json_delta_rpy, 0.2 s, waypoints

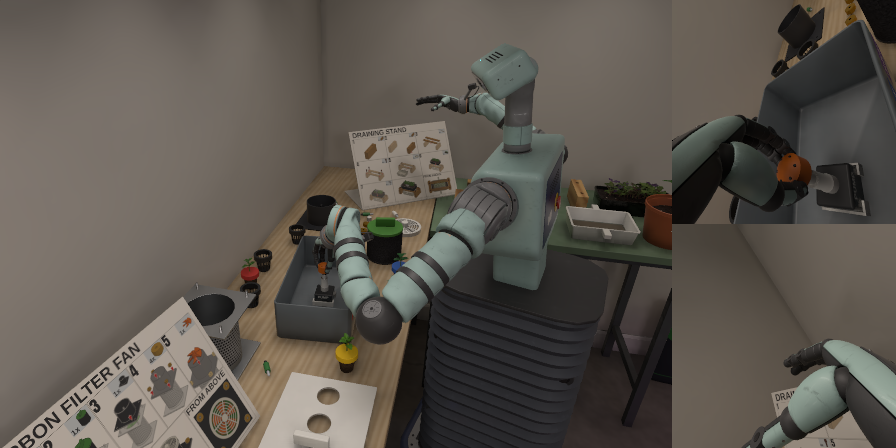R 442 -480 388, 62 77 -15, 78 -62 5, 81, tips 13 -10 103, 18 89 104, 3 90 105. L 437 237 114, 5 8 -100, -86 50 0, 23, tips 13 -23 104, 20 -58 105, 6 -58 105. Base. Camera -148 1176 829, 44 -76 -47, -87 -50 -1

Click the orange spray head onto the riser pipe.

{"right": {"position": {"x": -0.5, "y": 0.1, "z": 0.3}, "rotation": {"roll": 0.3, "pitch": 0.2, "yaw": -0.1}}, "left": {"position": {"x": -0.9, "y": 2.1, "z": -8.3}, "rotation": {"roll": -3.0, "pitch": 0.3, "yaw": 0.0}, "grip": 0.10, "thumb": {"thumb_x": 3.2, "thumb_y": -24.1, "thumb_z": -9.1}, "index": {"index_x": -2.1, "index_y": 14.5, "index_z": -4.1}, "middle": {"middle_x": -0.5, "middle_y": 12.6, "middle_z": -4.8}}, "base": {"forward": -0.1, "left": 0.0, "turn_left": 0.0}}
